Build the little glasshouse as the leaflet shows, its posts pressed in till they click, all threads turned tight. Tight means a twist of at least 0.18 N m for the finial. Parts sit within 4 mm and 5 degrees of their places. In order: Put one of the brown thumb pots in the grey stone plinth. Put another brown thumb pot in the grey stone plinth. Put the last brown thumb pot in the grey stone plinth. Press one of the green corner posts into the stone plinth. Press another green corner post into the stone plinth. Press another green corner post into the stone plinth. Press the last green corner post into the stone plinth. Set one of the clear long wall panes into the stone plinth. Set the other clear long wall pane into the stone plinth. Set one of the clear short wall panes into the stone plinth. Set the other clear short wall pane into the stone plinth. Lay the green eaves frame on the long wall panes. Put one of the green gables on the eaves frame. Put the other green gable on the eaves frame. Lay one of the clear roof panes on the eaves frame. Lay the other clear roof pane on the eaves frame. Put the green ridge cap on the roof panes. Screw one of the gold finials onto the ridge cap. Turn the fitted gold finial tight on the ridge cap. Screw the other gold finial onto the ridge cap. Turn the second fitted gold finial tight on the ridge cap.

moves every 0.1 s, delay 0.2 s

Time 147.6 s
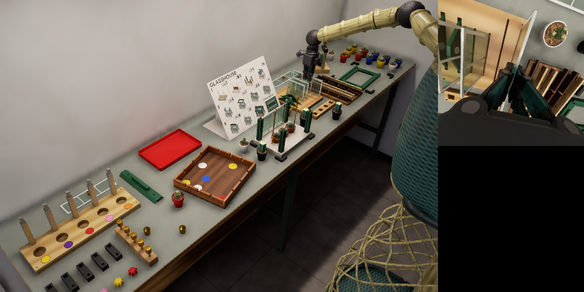C538 R624755730499600500570500572002e710644664

R499480499
R499477499
R500480499
R500485500e505494499
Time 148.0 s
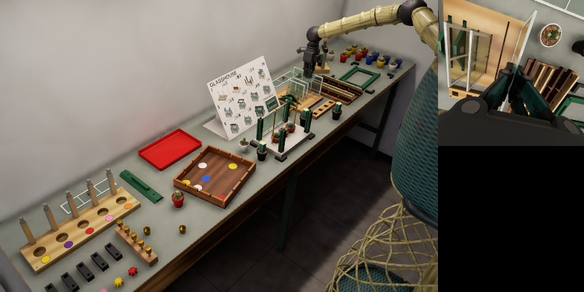C538 R624749730499600500570500572002e711641664

R500492500e503499500
Re501500500
hold
hold
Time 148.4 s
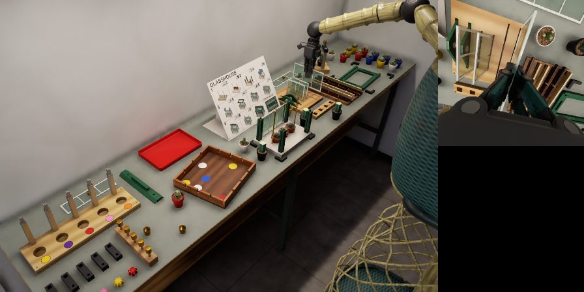C538 R624744730500600500570500572002e713638664

R500489498
R500478497
R498465494500497500500
R497456489500494500500e511480497
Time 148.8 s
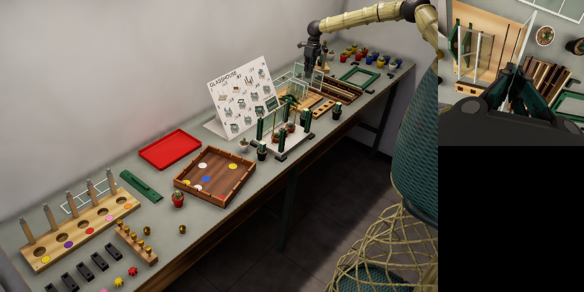C538 R624741730499600500570500572002e713637664

R495452483500492499500e512478496
R493453476500489499500e512479496
R490456470500487500500e512478495
R489461464499486500500e511478494
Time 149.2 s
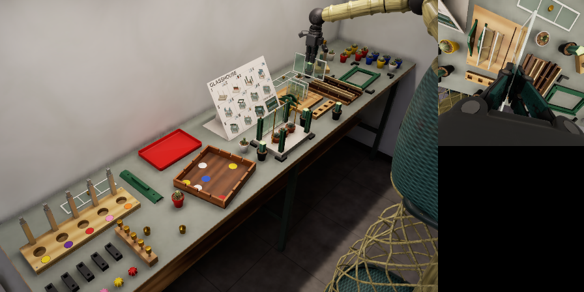C538 R622720723500600501560499580002e720626661

R488466459499484500500e508481495
R487470456499483500500e508484495
R486476453500483499500e505485495
R486480452500482499500e503488496
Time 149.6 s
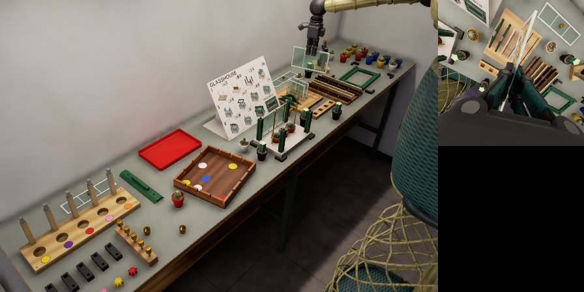C538 R617705706499600500540500592002e725617659

R485483451499481500500
R485486451499481500500
R485489451499482500500
R485491451499482500500e494494498
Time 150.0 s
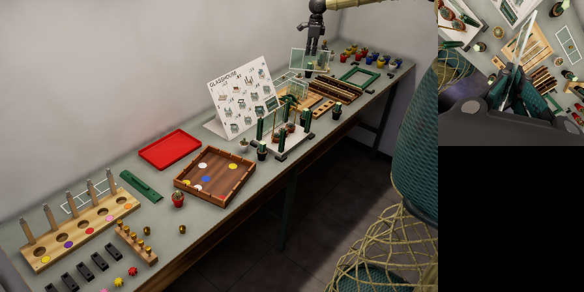C538 R611698686500600501514499599002e725611657

R485492452499481500500e493496499
R486494452499481500500e491494498
R486495451500482500500e488493497
R485497450500482500500e485494497
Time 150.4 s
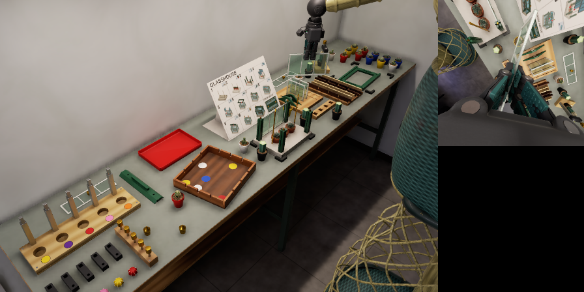C538 R605694665500600500485500599002e722608656

R485498449500482500500e483494497
R485499448499482500500e480494497
R485501448499482500500e478495497
R485502449499483500500e475495496
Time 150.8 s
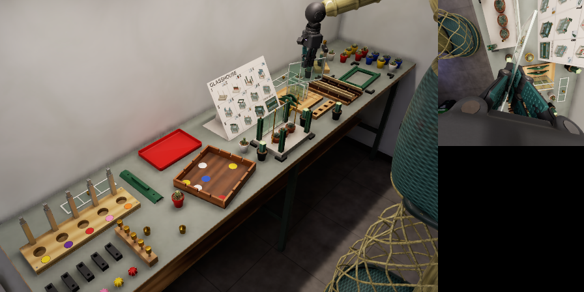C538 R599694642500600501459499591002e715605654

R485506450500485500500e473496495
R485510450500486500500e471497495
R486518452499487500500e469501496
R488524458499489500500e469505497
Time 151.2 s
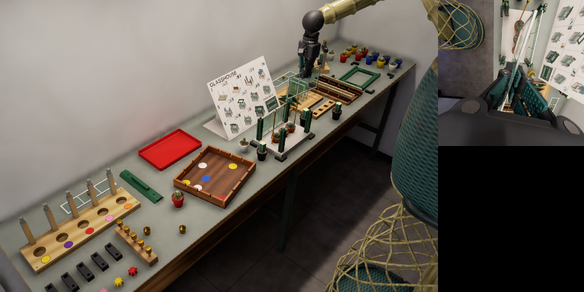C538 R592696620500600501438499579002e702603652

R491529471499492500500e474510499
R495531483500495500500e481513501
R498527493
R500520498
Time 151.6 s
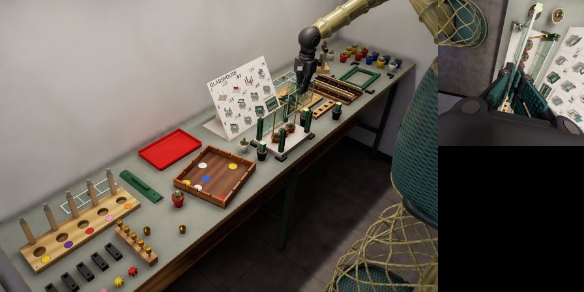C538 R588709607501600501429500570002e690607651

R501510500
R501503500
hold
hold
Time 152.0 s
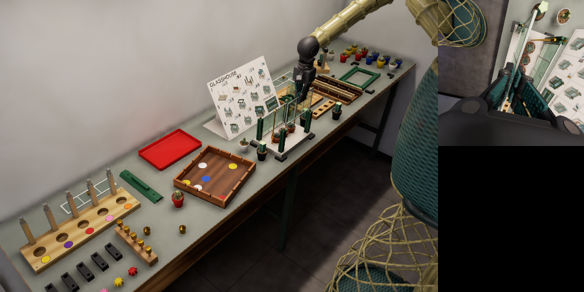C538 R588714606501600501428500570002e689609652

hold
hold
R500500500
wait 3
R500506501499499500500
R500512501
R500513501
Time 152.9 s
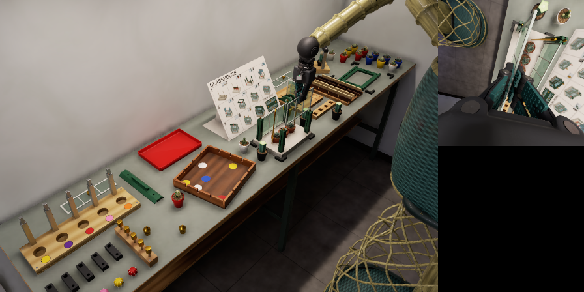C538 R588715607501600500428500569002e689609652

R500511500
R500506499e499505502
hold
hold
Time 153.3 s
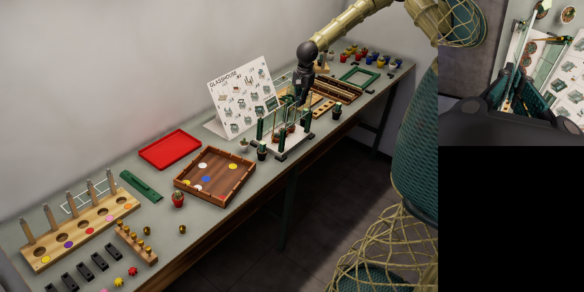C538 R588720607501600500428501569002e687611653

hold
R500510500
R500521500
R499532500e490516503
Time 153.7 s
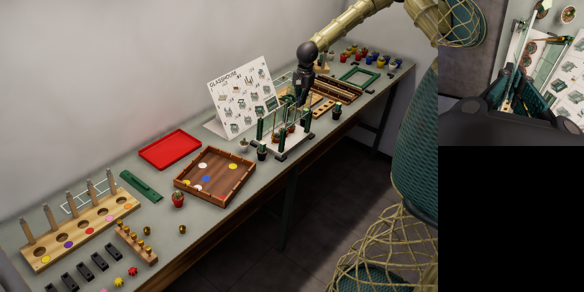C538 R588722607501600500428501569002e687613653

R499538500e489521504
R500541499e488522503
R500539499e488520502
R500531499e491516502
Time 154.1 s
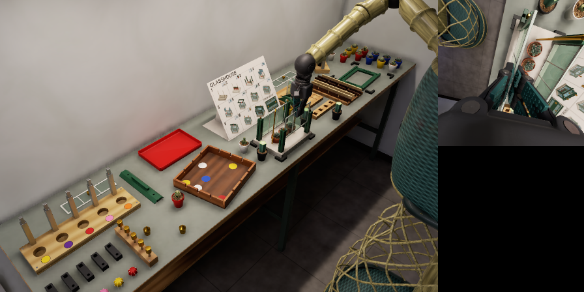C538 R588738607501600499428501569002e682621654

R500521499e495512502
R500512500
R500507500500500500511
R500502500
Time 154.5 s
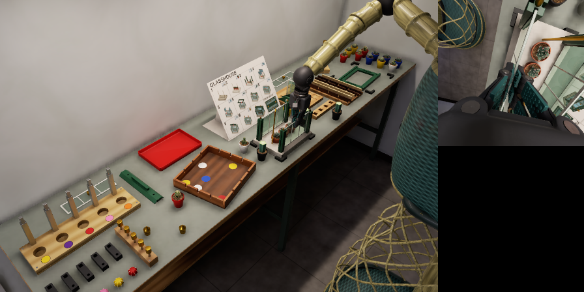C538 R588748607501600499428501569002e678627655

hold
hold
hold
hold
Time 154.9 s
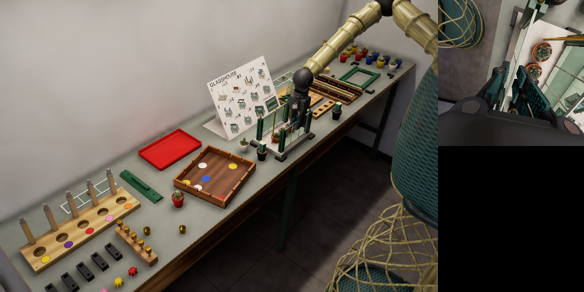C538 R588749607501600499428501569017e678627655

hold
hold
hold
R500490500
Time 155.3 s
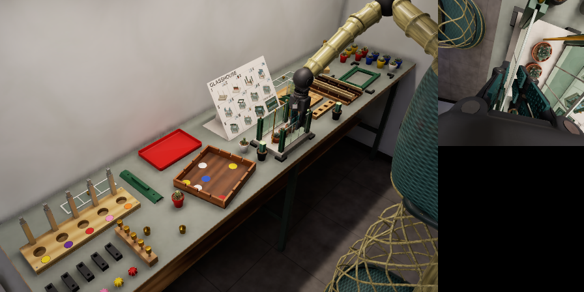C538 R588749607501600499428501569017e678627655

R500479500501500500533
R500467500e511482499
R501459502500501500500e517481500
R502454510499506500500e522478500
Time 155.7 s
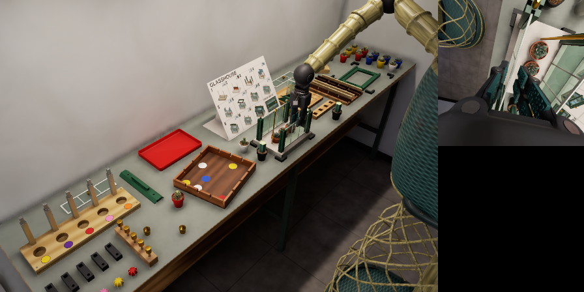C538 R588743607500600500428500569031e679624654

R503455518500510500500e525478500
R504460528500513500500e527483501
R506466536500516499500e528487502
R506474541500517499500e527491503
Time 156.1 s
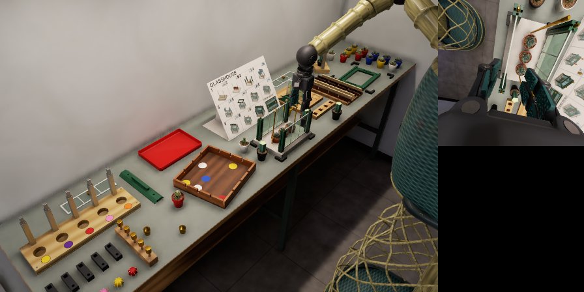C538 R589724613500600500436500576050e689615654

R506481543500517500500e524496503
R507487543500518500500e522498503
R507490542500518500500e518499502
R507492541501518500500e515500502
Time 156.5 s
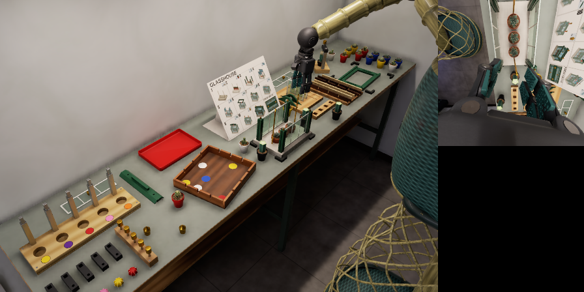C538 R593712633500600499461501592050e703611656

R506495539501518500500e512502502
R506497539500518500500
R506498539500517500500
R506499539501517500500
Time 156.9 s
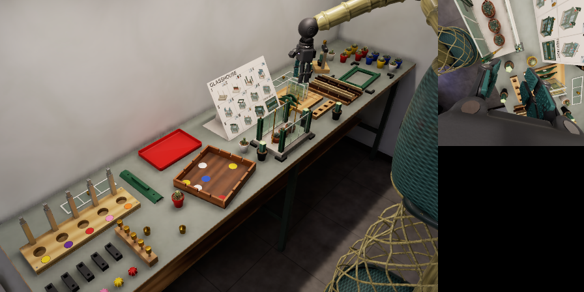C538 R595710649500600500484500599050e708611657

R506500538501518499500e506504502
R506501538500518499500
R506502539500518500500
R507504540501518500500
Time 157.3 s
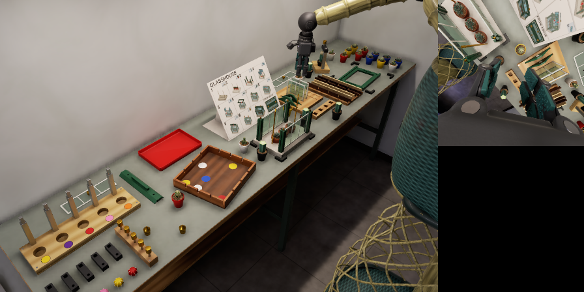C538 R599710669500600499515501599050e712613657

R507505540501517500500e501509503
R506508541501517500500
R507512543501518500500
R507517544501518500500
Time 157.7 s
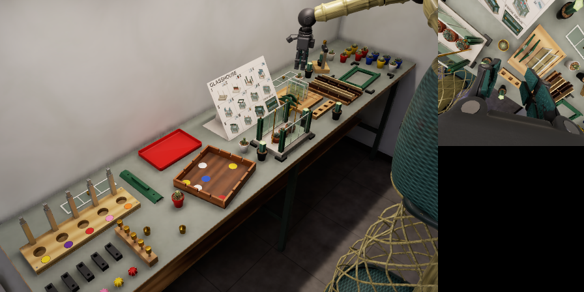C538 R601712685500600499537501593050e712615658

R506524542501517500500e491518505
R505532536501515500500e490522505
R505538529501513500500e489523505
R503538518501509500500
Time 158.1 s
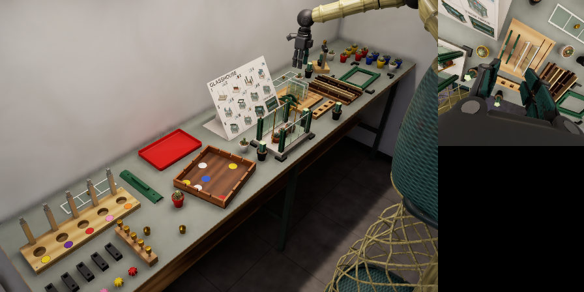C538 R604723705500600499563500578050e708624660

R501534508501504500500
R500526502
R499518499
R500510499
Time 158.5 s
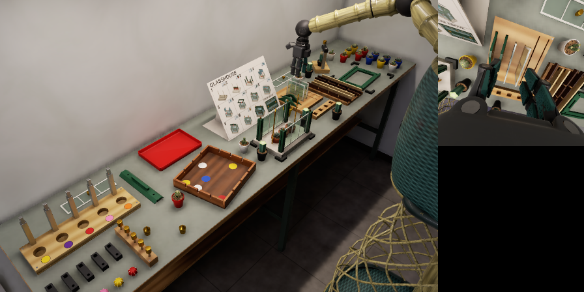C538 R605738711500600500569500572050e704631662

hold
hold
R500498499500501500500
hold
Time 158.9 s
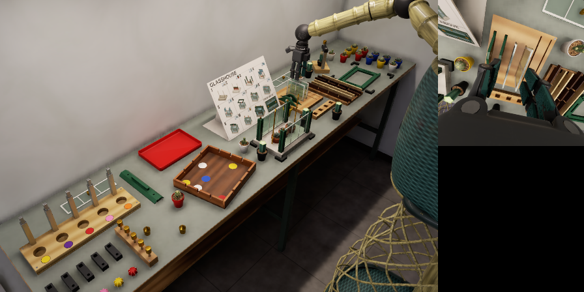C538 R606740711500600500569500572050e703632662

R499499499
hold
hold
R499506498502499499470
R498513496503499498500e495505500
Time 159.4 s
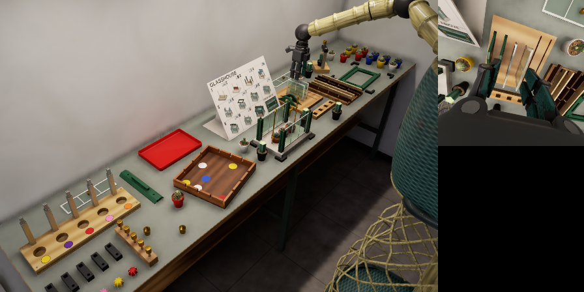C538 R605740711500600500570500572050e703632662

R498518496
R499521498501500499500
R501519499
R500513499
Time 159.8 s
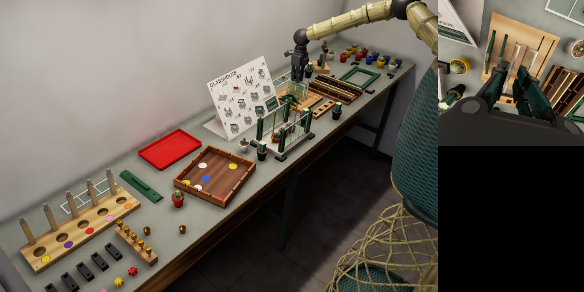C538 R605748710503600503569496572020e700635662

R499506499
hold
hold
R500499499500500500480
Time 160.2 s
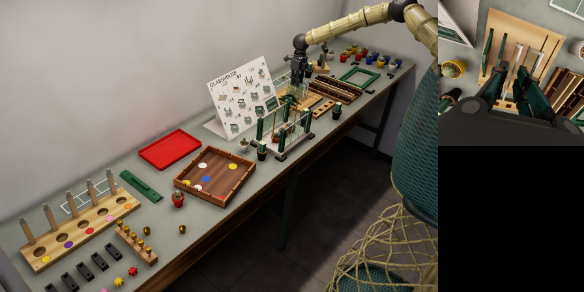C538 R605752710503600503569496572020e699637662

hold
hold
hold
R500498500
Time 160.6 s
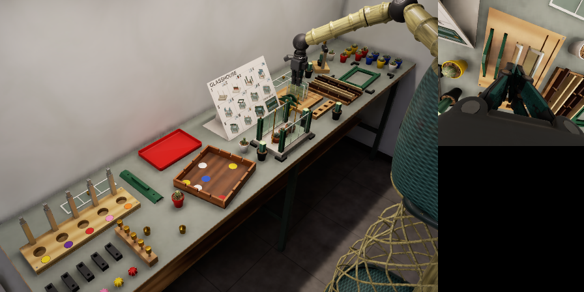C538 R605752710503600503569496572002e699636662

R500493500
R500486499
R500480499e504490499
R499477499e506491499
R499480499e505492499
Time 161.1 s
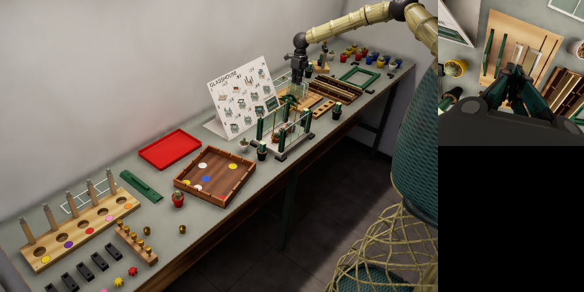C538 R605749710502600503569496572002e700635662

R500486499e504493499
R500492500e501497500
hold
hold
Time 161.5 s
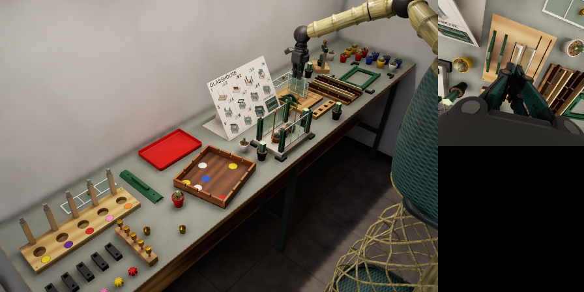C538 R605740710502600503569496572002e702631661

R500490499
R499478498
R498465495
R497456492e509479496
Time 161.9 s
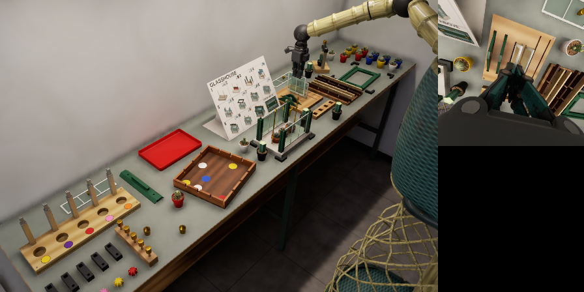C538 R605737710502600503569496572002e703628661

R495451487e510478495
R493451482e507476494
R490453476e504476493
R487456470499500500500
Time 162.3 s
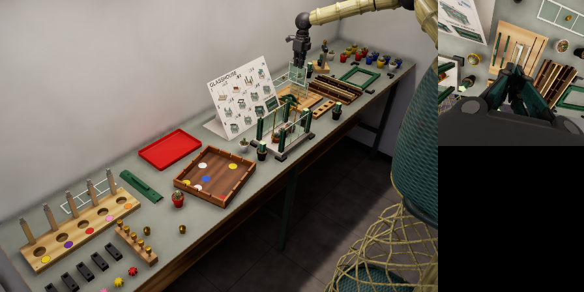C538 R603718706502600503569496572002e707618659

R485461465
R483465462
R482471459e495482492
R481475456499500501500e494485493
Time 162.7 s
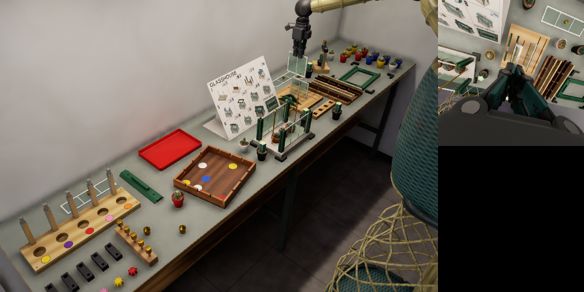C538 R598700692502600503569496572002e706607655

R481480454e492484492
R481483453e488484491
R480486452499500500500e486486491
R479489451e484488491
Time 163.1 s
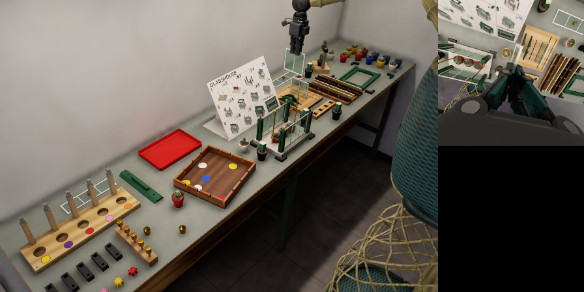C538 R591691676501600503569497572002e704602652

R479492451e483489491
R479493451499500501500
R479495451
R480497451e478490489
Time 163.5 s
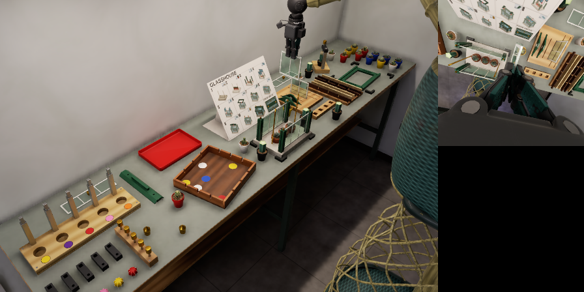C538 R580686652501600502569498572002e695595647

R480499450499500500500e477493489
R479500451e475493488
R479501451499500501500e474492486
R479502451e473494486
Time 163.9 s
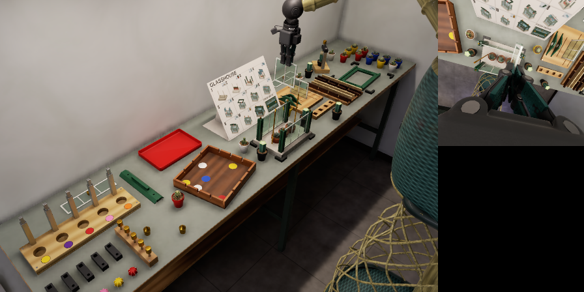C538 R571685630500600501569499572002e684590641

R480507452e471497486
R481515454e470500486
R484528462e470506489
R488537473e473512494
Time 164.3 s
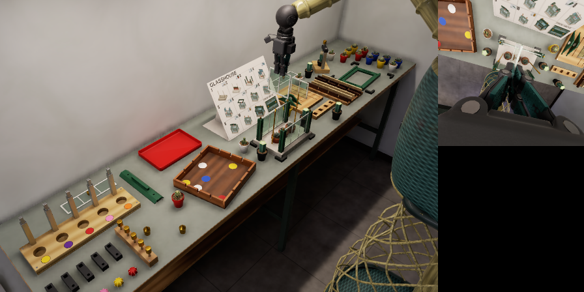C538 R562687609500600501569499572002e671588635

R494539485e481515499
R499536495
R501528500
R501520500
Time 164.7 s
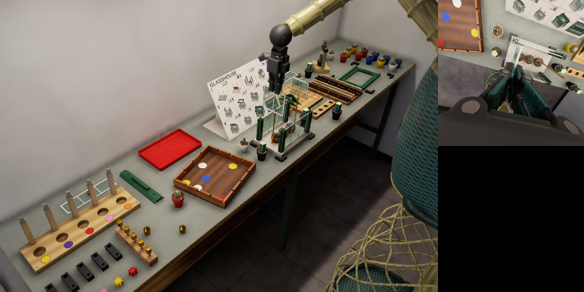C538 R558701599500600501569499572002e662593633

R500510500
hold
hold
hold
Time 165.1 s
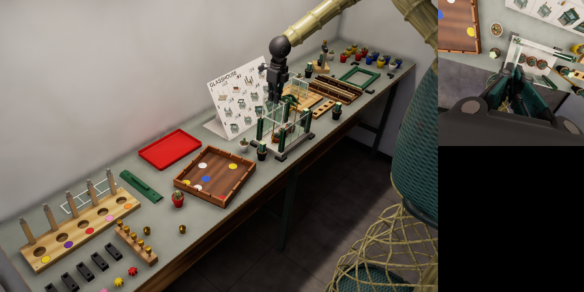C538 R558711599499600501569500572002e659596633

R501506500499501500500
R501513501e498508504
R501514501500500500500e497509504
R500511500
